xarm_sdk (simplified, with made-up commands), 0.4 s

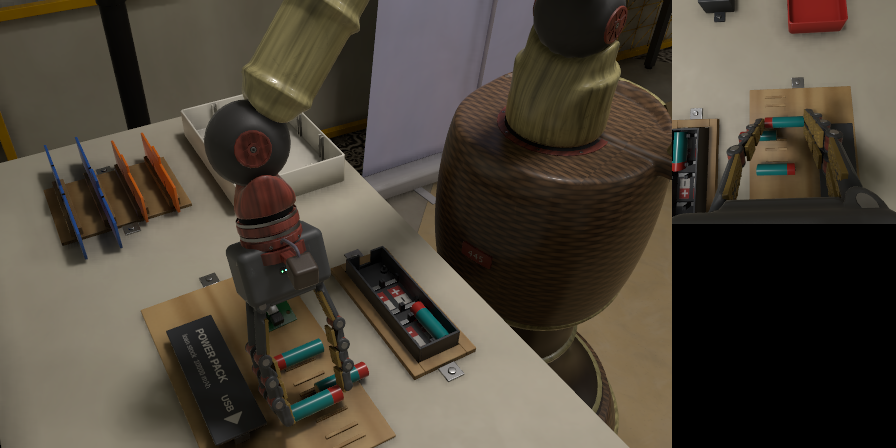R 663 104 46, 9 39 -92, 97 -25 -1, 64. Camera 951 455 650, -53 -56 -64, -73 69 -1
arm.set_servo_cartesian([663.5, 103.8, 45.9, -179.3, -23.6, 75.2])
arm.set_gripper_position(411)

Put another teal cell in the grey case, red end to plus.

arm.set_servo_cartesian([612.4, 104.9, 77.3, -188.8, -17.1, 105.1])
arm.set_gripper_position(348)
